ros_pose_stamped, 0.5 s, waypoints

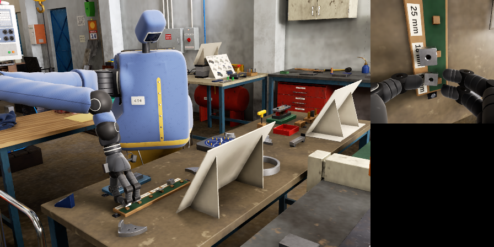R 733 -65 885, 25 20 -95, 75 58 32, 32, tips 0 -28 159, 15 27 161, -15 26 160. Base. Camera 1875 112 1460, -97 3 -25, 4 100 -4
pose: {position: {x: 0.7332, y: -0.0646, z: 0.8851}, orientation: {x: 0.433, y: 0.886, z: 0.147, w: 0.072}}
gripper: {position: 0.0316}
thumb: {thumb_x: 0.0000, thumb_y: -0.0277, thumb_z: 0.1589}
index: {index_x: 0.0152, index_y: 0.0265, index_z: 0.1606}
middle: {middle_x: -0.0152, middle_y: 0.0263, middle_z: 0.1604}
base: {forward: 0.0000, left: 0.0000, turn_left: 0.000}

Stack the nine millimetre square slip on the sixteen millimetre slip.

pose: {position: {x: 0.7331, y: -0.0654, z: 0.8857}, orientation: {x: 0.433, y: 0.886, z: 0.148, w: 0.072}}
gripper: {position: 0.0214}
thumb: {thumb_x: 0.0000, thumb_y: -0.0227, thumb_z: 0.1589}
index: {index_x: 0.0152, index_y: 0.0205, index_z: 0.1606}
middle: {middle_x: -0.0152, middle_y: 0.0213, middle_z: 0.1604}
